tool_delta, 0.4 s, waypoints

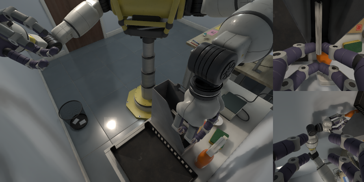R -314 238 396, 93 16 -32, -9 97 22, 50, tips 29 -38 234, 29 38 235, -29 38 235, -29 -37 235. L 200 574 258, 8 99 -8, 84 -2 55, 7, tips 30 17 234, 29 -16 234, -29 -9 233, -29 10 233. Camera 796, -4 76 65, 100 6 0

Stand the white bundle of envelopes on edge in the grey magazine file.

R501500500500500500499t500499500i500500500m500500500r500500500 L501481502490501501493t500477489i502530486m500528485r500472485
